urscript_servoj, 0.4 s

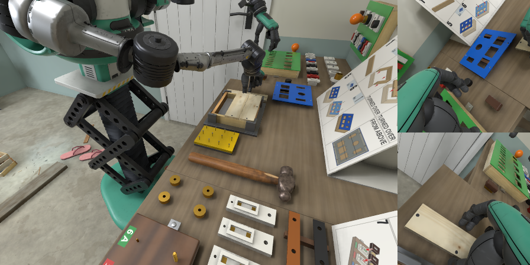R joints 77 -7 -84 55 89 -52 -36, 482 227 815, 0 2 -100, 1 100 2, 54, tips 15 12 124, 24 81 125, 6 81 125, -10 40 66, -22 39 60. L joints 49 89 -42 94 103 -54 -23, 501 459 944, 0 0 -100, -92 40 0, 58, tips 15 -10 124, 24 -84 126, 7 -83 125, -10 -40 66, -21 -39 59. Torso joints 230. Base. Camera 578 -522 1185, -31 72 -62, 93 38 -2
servoj([1.3458, -0.1274, -1.4651, 0.9534, 1.5598, -0.9135, -0.6216]) # right
rq_move(111) # right
set_thumb([0.015, 0.012, 0.124]) # right
set_index([0.024, 0.081, 0.125]) # right
set_middle([0.006, 0.081, 0.125]) # right
set_ring([-0.010, 0.040, 0.066]) # right
set_little([-0.022, 0.039, 0.060]) # right
servoj([0.8611, 1.5590, -0.7347, 1.6492, 1.7999, -0.9508, -0.4060]) # left
rq_move(100) # left
set_thumb([0.015, -0.010, 0.124]) # left
set_index([0.024, -0.084, 0.126]) # left
set_middle([0.007, -0.083, 0.125]) # left
set_ring([-0.010, -0.040, 0.066]) # left
set_little([-0.021, -0.039, 0.059]) # left
set_torso([0.230])
set_base([0.000, 0.000, 0.0000])

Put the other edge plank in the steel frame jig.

servoj([1.3435, -0.1287, -1.4655, 0.9495, 1.5594, -0.9114, -0.6259]) # right
rq_move(142) # right
set_thumb([0.015, 0.019, 0.124]) # right
set_index([0.024, 0.076, 0.125]) # right
set_middle([0.006, 0.076, 0.125]) # right
servoj([0.8614, 1.5570, -0.7344, 1.6465, 1.7997, -0.9520, -0.4073]) # left
rq_move(99) # left
set_thumb([0.015, -0.009, 0.124]) # left
set_index([0.024, -0.083, 0.126]) # left
